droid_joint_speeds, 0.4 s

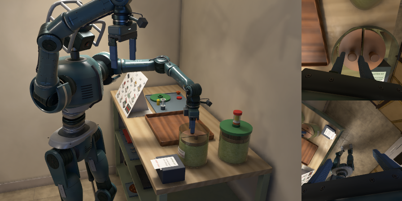R joints 155 18 -144 49 -32 115 -166, 452 -258 1473, 0 0 -100, 0 -100 0, 110. L joints 95 29 -107 70 -81 78 65, 572 194 1028, 1 1 -100, 44 -90 0, 36. Torso joints 500. Base. Camera 947 -1095 1721, -40 84 -38, 90 43 0

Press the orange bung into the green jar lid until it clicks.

[-0.01, 0.00, 0.00, -0.01, 0.00, 0.00, 0.00, 0.00, 0.28, 0.41, 0.02, 0.46, -0.02, 0.16, 0.25, 0.67, 0.000, 0.000, 0.000, 0.000]
